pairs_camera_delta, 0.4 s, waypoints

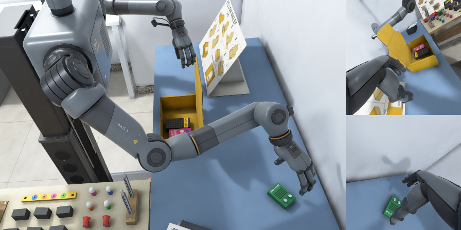R 371 180 906, 8 69 72, 62 53 -57, 96, tips 17 -9 123, 29 103 124, 6 103 125, -18 103 121. L 40 -240 1281, 11 74 66, -37 -59 72, 61, tips 17 -8 124, 27 -85 125, 6 -85 124, -16 -86 121. Base. Camera 932, -8 -68 -72

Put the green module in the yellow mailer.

R: position x=-2 y=+80 z=+66 rotation rx=+0.3 ry=+1.1 rz=+0.8 grip=+1 thumb thumb_x=+0 thumb_y=+0 thumb_z=+0 index index_x=+0 index_y=+1 index_z=+0 middle middle_x=+0 middle_y=+0 middle_z=-1 ring ring_x=+0 ring_y=+0 ring_z=+0 | L: position x=+1 y=+0 z=+0 thumb thumb_x=+0 thumb_y=+0 thumb_z=+0 index index_x=+0 index_y=-1 index_z=+0 middle middle_x=+0 middle_y=-1 middle_z=+0 ring ring_x=+0 ring_y=+0 ring_z=+0 | base forward=+0 left=+0 turn_left=+0.0
